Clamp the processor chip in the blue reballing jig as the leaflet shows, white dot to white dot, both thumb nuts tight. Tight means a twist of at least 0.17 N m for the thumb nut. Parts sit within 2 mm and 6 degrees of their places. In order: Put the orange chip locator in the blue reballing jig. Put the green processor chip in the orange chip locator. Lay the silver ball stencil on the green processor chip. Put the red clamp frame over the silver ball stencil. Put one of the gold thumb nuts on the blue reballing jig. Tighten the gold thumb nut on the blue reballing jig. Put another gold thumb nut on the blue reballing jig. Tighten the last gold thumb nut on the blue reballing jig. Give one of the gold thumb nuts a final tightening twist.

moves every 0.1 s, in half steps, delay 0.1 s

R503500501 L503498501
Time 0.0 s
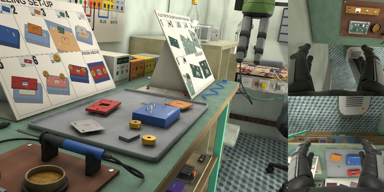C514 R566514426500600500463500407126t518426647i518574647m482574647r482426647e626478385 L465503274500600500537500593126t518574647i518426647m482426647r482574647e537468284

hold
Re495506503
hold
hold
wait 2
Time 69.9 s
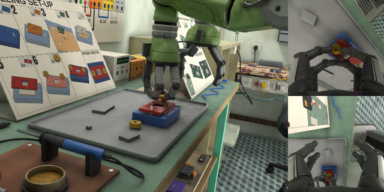C514 R542535456500600500591500460094t518445646i518555647m482555647r482445647e611484424 L513545423500600500509500400018t517517631i518483630m482495629r482505630e557486360

L504500516500616500500
L508500514501618502500
L511500512501618502500
L515500510501618502500
L515500508500616500500
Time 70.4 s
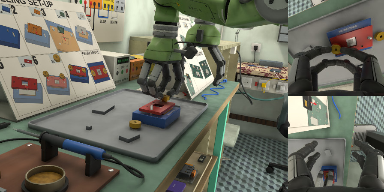C514 R542535456500600500592500460094t518445646i518555647m482555647r482445647e611484423 L514545427500600500424501435018t517516631i518483631m482495629r482505630e556484362

L517500502500616500500
L518500499500618500500
L518502495500618500500i499523485
L518502491500618500500i499523486
L516500487502618499500i499523486
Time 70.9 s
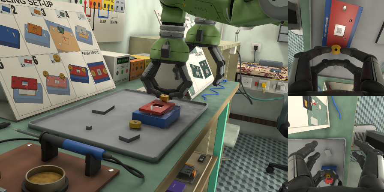C514 R542535456500600500592500460094t518445646i518555647m482555647r482445647e611484423 L518545427501600500406501535018t517516631i518482631m482495629r482505630e558483362

L512500484502618499500i499523485
L511502483500618500500i498523485
L506502481500618500500i498523485
L503502480500618500500i498523485
L499502480500616500500i498523485
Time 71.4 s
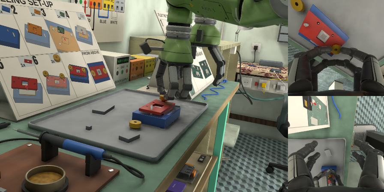C514 R542535456500600500592500460094t518445646i518555647m482555647r482445647e611484424 L521545424500600499485501599018t517516631i518482631m482495629r482505630e561483358

L494502480500618500500i498523485
L491502482500618500500i498523485
L487502484499616498500t501484490i498523485
L484502488499616498500i498523485
L484502491500614500500i498523485
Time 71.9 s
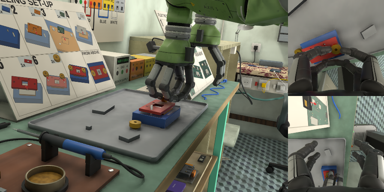C514 R542535456500600500592500460094t518445646i518555647m482555647r482445647e611484424 L520545420500600499580501561018t517516631i518483631m482495629r482505630e562482355

L486502494500596500500i498523486
L487502498500572500500i498523485
L493502499500540500500i498523485
L497502499500514500500i497523486
Li497523485
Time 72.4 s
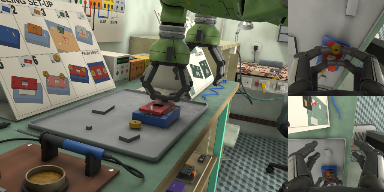C514 R542535456500600500592500460094t518445646i518555647m482555647r482445647e611484424 L517545419500600500599500490018t518516631i518483631m482495629r482505630e560480355

Li497523485
Lt501488493i498518490m500516489r500484489
L499502498498494501500t500496498i499507497m500506497r500494497
L502502499498486501500t500501500i500500501m500500501r500500501
L506502499500466500500t500501500i500499500m500499500r500501500
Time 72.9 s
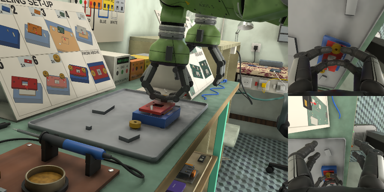C514 R542535456500600500592500460094t518445646i518555647m482555647r482445647e611484424 L516545419499600500600501491018t518518631i518483631m482495630r482506630e560480355

L511500499500442500500t500501500i500498500m500499499r500501499
L514500501500414500500t500501500i500497500m500498499r500502499
L516498505500394500500t500505500i500494500m500493500r500506500
L515498508500384500500t500508500i500492499m500485500r500515500
L515498510500382500500t500505500i500495499
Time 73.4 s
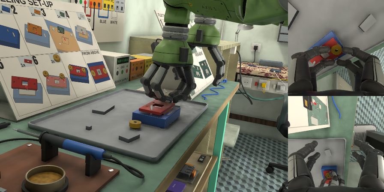C514 R542535456500600500592500460094t518445646i518555647m482555647r482445647e611484424 L519545420500600499582501557028t518522631i518478631m482489630r482511630e561482355

L512498514500382500500t500500499i500499500
L509500513500384500500i500502500
L504500516500384500500
L501500515500384500500t500499500i500502500
L497498515501382502500
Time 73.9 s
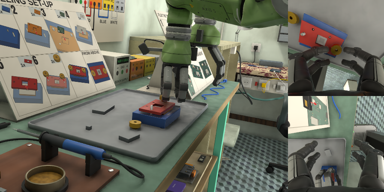C514 R542535456500600500592500460094t518445646i518555647m482555647r482445647e612484423 L521545424501600499491501600032t518524630i518476630m482478630r482522630e561483358

L494498514501382502500
L491498512502384499500
L487498509502384499500
L485498506500384500500
L484500504500382500500
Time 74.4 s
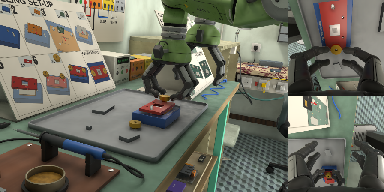C514 R542535456500600500592500460094t518445646i518555647m482555647r482445647e612484423 L519545427501600500408501540030t518523630i518477630m482478630r482523630e559484361

L484500500501382502500
L484498495501384502500
L485498490500384500500
L487498489500384500500
L490500485500384500500
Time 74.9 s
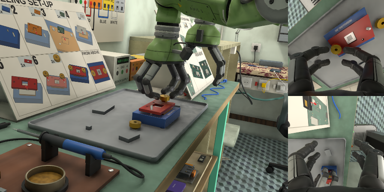C514 R542535456500600500592500460094t518445646i518555647m482555647r482445647e612484423 L514545427500600500421500439030t518523630i518477630m482478630r482523630e557485362

L491500484500384500500
L494500480500382500500
L499498480500384500500
L503500480500382500500
L506498481500382500500
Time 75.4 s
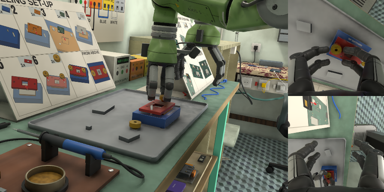C514 R542535456500600500592500460094t518445646i518555647m482555647r482445647e612484423 L512545423500600500514500401030t518523630i518477630m482478630r482523630e557486360

L509498484500382500500
L512500484500388500500
L512500489500406500500
L511500492500428500500
L507498496500460500500
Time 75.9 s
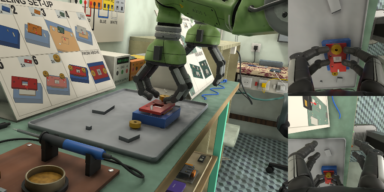C514 R542535456500600500592500460094t518445646i518555647m482555647r482445647e612484423 L515545419500600500589500455030t518523630i518477630m482478630r482523630e559489357

L504498498500486500500
hold
hold
Lt500495500i500505500m500504500r500495500
hold
Li500505500m500504500r500495500
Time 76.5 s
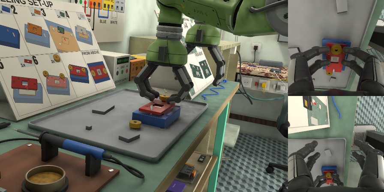C514 R542535456500600500592500460094t518445646i518555647m482555647r482445647e612484423 L515545419500600499594500466023t518520630i518480630m482480630r482519630e559489356

Lt500497500i500505500m500504500r500495500
Li500505500m500504500r500495500
Lt500502500i500499500m500504501r500495500
Lt500503500i500499500m500504501r500495500
Lm500505500r500495500
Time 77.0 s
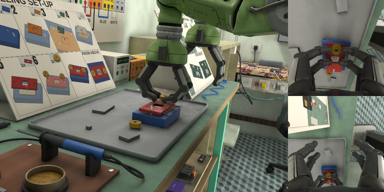C514 R542535456500600500592500460094t518445646i518555647m482555647r482445647e612484423 L515545419500600499594500466021t518519631i518482631m482485631r482513630e559489356

Lm500505500r500495500
Lm500505500r500495500
Lm500505500r500495500
Lm500505500
Lt500494499i500505498m500504498r500497498
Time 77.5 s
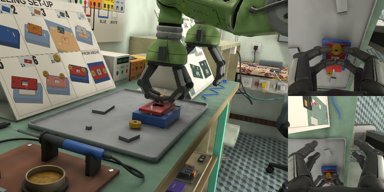C514 R542535456500600500592500460094t518445646i518555647m482555647r482445647e612484423 L515545419500600499594500466023t518521631i518482631m482492631r482506631e559489356

Lt500488496i500514493m500511492r500489492
Lt500485492i500521487m500518485r500482485
Lt500486491i500521486m500519485r500481485
L497498499500514500500t500484491i500523486m500520486r500480486
L494498501500542500500
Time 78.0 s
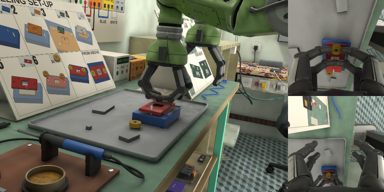C514 R542535456500600500592500460094t518445646i518555647m482555647r482445647e612484423 L515546419500600499594500465017t518516630i518483630m482494629r482504629e560489356

L491498505500574500500
L489498508500598500500t501485491
L489500513500612500500
L492498515500618500500
L498498517502618499500
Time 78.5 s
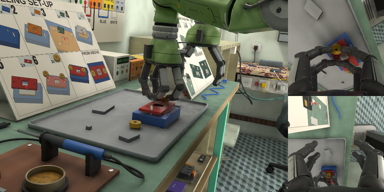C514 R542535456500600500592500460094t518445646i518555647m482555647r482445647e612484423 L513546421500600499541500409016t519516630i518484630m482494629r482504629e558487359

L501498518502616499500
L504498516500616500500
L509498516501616502500
L512498514500618500500
L515498510500618500500
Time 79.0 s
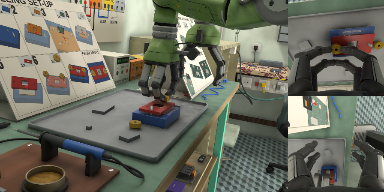C514 R542535456500600500592500460094t518445646i518555647m482555647r482445647e612484423 L513546426499600500440500420016t519516630i518484630m482494629r482504629e557485362

L515498508500616500500
L518498504500618500500
L518500499500618500500
L519500497500616500500
L519500492500618500500
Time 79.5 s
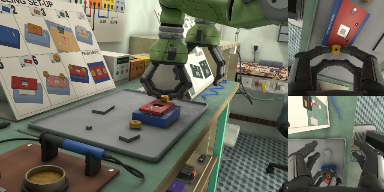C514 R542535456500600500591500460094t518445646i518555647m482555647r482445647e612484423 L518546428500600500401500514016t519516630i518484630m482494629r482504629e558484362

L517500489500618500500
L513500486500616500500
L509500484500616500500
L506500481500618500500
L503500480500618500500
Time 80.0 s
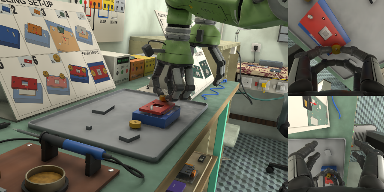C514 R542535456500600500592500460094t518445646i518555647m482555647r482445647e611484424 L521546425500600500464500593016t519516630i518484630m482494629r482504629e560484359

L499500480500618500500
L494500480500618500500
L491500482500618500500
L488500486500616500500
L484500488500616500500i501523486
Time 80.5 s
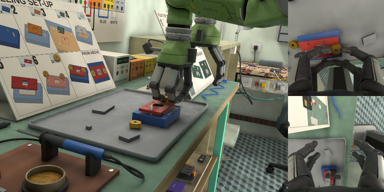C514 R542535456500600500592500460094t518445646i518555647m482555647r482445647e611484424 L520546420500600500564500576016t519516630i518484630m482494629r482504629e562483356

L484500491500618500500i501523486
L484500495500608500500i501523486
L486500499500586500500i502523486
L491500500500556500500i502523486
L496500500500526500500i502523486
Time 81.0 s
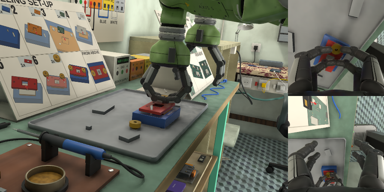C514 R542535456500600500592500460094t518445646i518555647m482555647r482445647e611484424 L517546419500600499600500496016t519516630i518484630m482494629r482504629e560481355

Li502523486
Li502523486
Li502523486
L500500500500496500500t499492496i501513494m500511494r500489494
L503500501500492500500t500501500i500501500m500501500r500499500
L504500500500478500500i500499500m500499500r500501500
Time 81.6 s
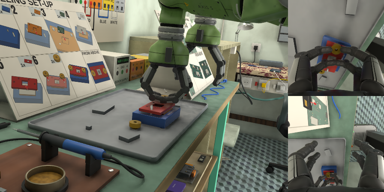C514 R542535456500600500591500460094t518445646i518555647m482555647r482445647e611484424 L516546419500600499600500490017t519517631i518484631m482494630r482504629e560480356

L509498500500454500500t500501500i500498500
L512498501500436500500t500501500i500498500m500499499r500502499
L513498502501426502500t500502499i500498499m500498499r500502499
L513498502501420502500t500508499i500492499m500488500r500512500
L514498504500418500500i500490499m500486501r500515501
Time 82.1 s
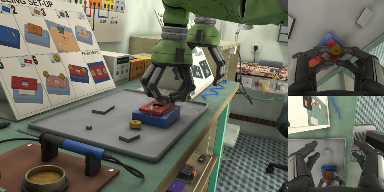C514 R542535456500600500591500460094t518445646i518555647m482555647r482445647e612484423 L519545420500600500592500539024t519520630i518480631m482491630r482508629e561482355

L510498506500428500500t499503500i500494500r500513501
L507498505500442500500t499498501i500500501
L505500502500462500500i500504500
Lt500498500i500504500
L502498499500496500500
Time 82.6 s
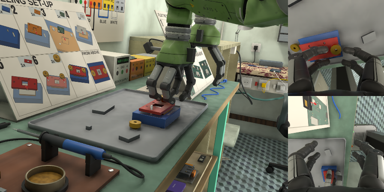C514 R542535456500600500592500460094t518445646i518555647m482555647r482445647e612484423 L520546421500600499561500580032t518524631i518475631m482478631r482522630e562483356

hold
hold
Lt500496500i500505500m500505500r500495500
hold
Lt500496500i500505500m500505500
Lt500497500i500505500m500505500r500495500
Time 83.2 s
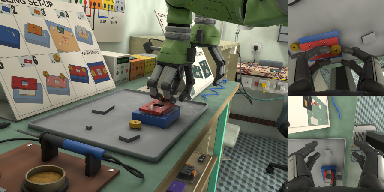C514 R542535456500600500592500460094t518445646i518555647m482555647r482445647e612484423 L520545421500600499560500580024t518520630i518480630m482481631r482519630e562483356

Lt500497500i500499500m500505500r500495500
Lt500502500i500499500m500505500r500495500
Lm500505500r500495501
Lm500505500r500495500
Lm500505500r500495500
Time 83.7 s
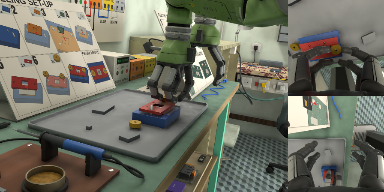C514 R542535456500600500592500460094t518445646i518555647m482555647r482445647e612484423 L520545421500600499560500580023t518520631i518480631m482488631r482512631e562483356

Lm500505500r500495500
Lm500505500r500495500
Lt500494498i500506497m500504497r500496497
Lt500488495i500515492m500512491r500488491
Lt500484492i500522487m500519485r500481485
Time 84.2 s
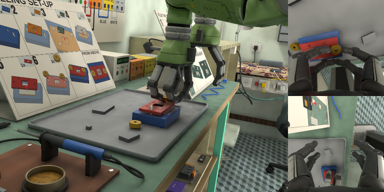C514 R542535456500600500592500460094t518445646i518555647m482555647r482445647e612484423 L520545421500600499560500580019t518517630i518482630m482494630r482506630e562483356

Lt500485492i500522487m500519486r500481486
Lt500487493i500521489m500518488r500482488
L500500496500516500500t500491495i500516492m500512493r500488493
L496500493500544500500t500493497i500512495m500509496r500492496
L493500490500566500500
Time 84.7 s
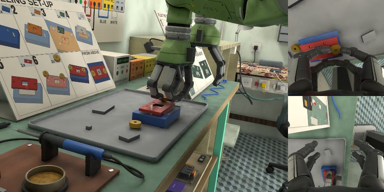C514 R542535456500600500592500460094t518445646i518555647m482555647r482445647e612484423 L520545421500600499567500575017t518516630i518482630m482495629r482505629e562483356

L491500491500576500500t500492496i500514493m500511493r500489494
L489500492500580500500t500490495i500516491m500513491r500487492
L488500495500582500500t500489494i500518490m500515490r500485490
L489500497500574500500t500487493i500520489m500517488r500483489
L492500498500558500500t500486492i500522487m500519486r500482487
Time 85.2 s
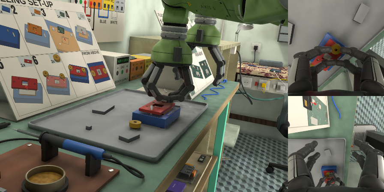C514 R542535456500600500592500460094t518445646i518555647m482555647r482445647e611484423 L518545419500600500599500514017t518516630i518483631m482495630r482505629e561481355

L495500498500538500500t500485491i500523486m500520485r500481486
L497500499500518500500
hold
hold
Lt501489494i500518490m500515490r500485490
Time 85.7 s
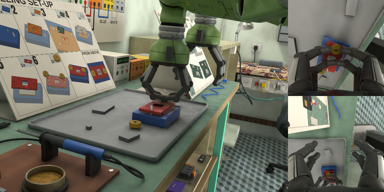C514 R542535456500600500591500460094t518445646i518555647m482555647r482445647e611484424 L517545419500600500600500490017t518516630i518483631m482495630r482505629e560480356

Lt500496498i500507497m500506497r500494497
Lt500501500i500499500m500500501r500500501
Lm500499500r500501500
Lt500502500i500498500m500499499r500501499
L501500497t500502500i500497500m500498499r500502499
Lt500505500i500494500m500493500r500507500
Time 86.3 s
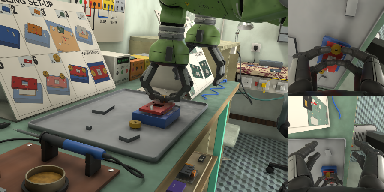C514 R542535456500600500592500460094t518445646i518555647m482555647r482445647e611484424 L516545419500600500600500491021t518519631i518481631m482493630r482507630e560480356

Lt500510501i500492500m500485500r500515500
Lt500506501i500495500
Lt501500500i500499500r500509501
Li500502499
Lt500497499
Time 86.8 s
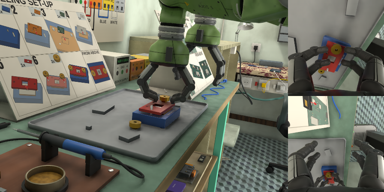C514 R542535456500600500592500460094t518445646i518555647m482555647r482445647e612484423 L516545419500600500600500491034t518525631i518475631m482478630r482522630e560480356

L502496499i500502500r500501500
L502480499
L501464497500496500500
L498460492500472500500
L493466488500444500500
L490482485500422500500
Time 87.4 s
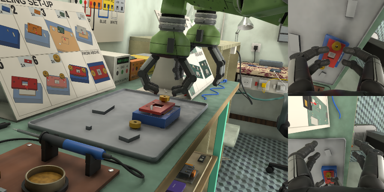C514 R542535456500600500592500460094t518445646i518555647m482555647r482445647e612484423 L516540419500600500600500499030t518523630i518477631m482477630r482523631e560479355

L489494483500410500500
L489498483500406500500
L489500483498406501500
L489498483498404501500
L489498483500404500500
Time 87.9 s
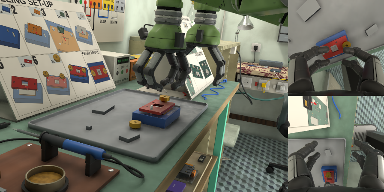C514 R542535456500600500592500460094t518445646i518555647m482555647r482445647e612484423 L513537415500600500571500570030t518523630i518477631m482477630r482523631e560481354

L488498482500404500500
L488500482500404500500
L488500482500404500500
L489500483500404500500
L489500483500404500500
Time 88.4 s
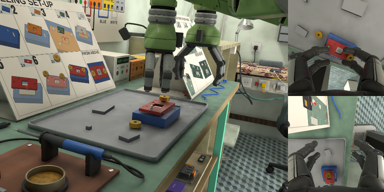C514 R542535456500600500592500460094t518445646i518555647m482555647r482445647e612484423 L510537410500600500491500600030t518523630i518477631m482477630r482523631e559483352

L489498483498404501500
L489498483498404501500
L491500482500404500500
L489498483500406500500
R500500496 L489498483500406500500
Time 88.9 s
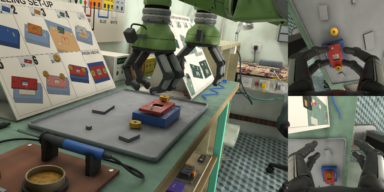C514 R542535456500600500592500460094t518445646i518555647m482555647r482445647e612484423 L506537406500600500418500557030t518523630i518477631m482477630r482523631e559485351

R489500483498500501500 L489500483500404500500
R473502467496500502500 L488500482500404500500
R458504448493500504500 L488500482498404501500
R447506435491500505500 L489500483498404501500
R441506428489500506500 L489500483500404500500
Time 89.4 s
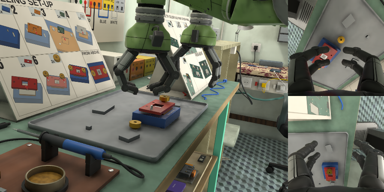C514 R537536449499600498592500460094t518445646i518555647m482555647r482445647e609484424 L503537402500600500404500473030t518523630i518477631m482477630r482523631e558487349

R439508424488500507500 L489502483500404500500
R442514427488502507500 L489504483500406500500
R448524433489502506500 L489504483500404500500
R467538459 L491504482500404500500
R489550483 L491504482500404500500
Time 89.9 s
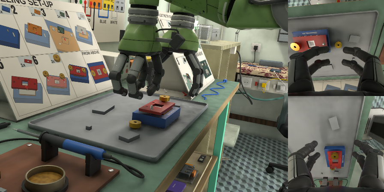C514 R521540431495599489591500459094t518445646i518555647m482555647r482445647e600486424 L500538398501600500458500409030t518523630i518477631m482477630r482523631e557489348

R501548497 L489504483500406500500
R504534500 L490502485500412500500
R503518501 L493502488500428500500
L494502489500448500500
L497502495500472500500
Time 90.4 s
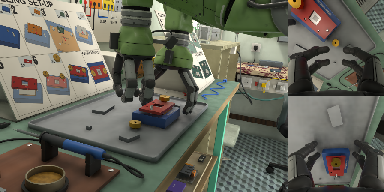C514 R519550429494599488591500459094t518445646i518555647m482555647r482445647e599488424 L497540394501600500536500407030t518523630i518477631m482477630r482523631e556490347

R503498501
L502498499
L502498499501500502500
hold
hold
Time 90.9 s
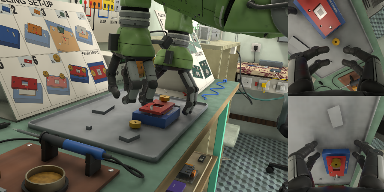C514 R519550429494599488591500459094t518445646i518555647m482555647r482445647e600488424 L496540393500600501548500412030t518523630i518477631m482477630r482523631e556490347

hold
hold
L504498500
hold
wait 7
Rt500509500i500495500m500495500r500505500 L500522500498502501500t500501500m500499500
